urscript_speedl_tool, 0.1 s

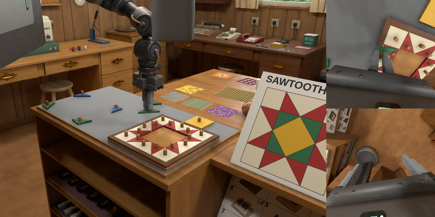R 4 16 223, 0 100 0, 3 0 -100, 110. L -54 422 1084, 0 100 0, 78 0 -62, 11. Base. Camera 1318, 0 37 93, 100 0 0

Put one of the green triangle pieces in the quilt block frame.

speedl(in_tool([0.000, 0.000, 0.000, 0.00, 0.00, 0.00]), a=5) # right
rq_move(0) # right
speedl(in_tool([-0.027, 0.204, 0.019, 0.00, -0.01, 0.36]), a=5) # left
rq_move(255) # left
set_base([0.000, 0.000, 0.00])
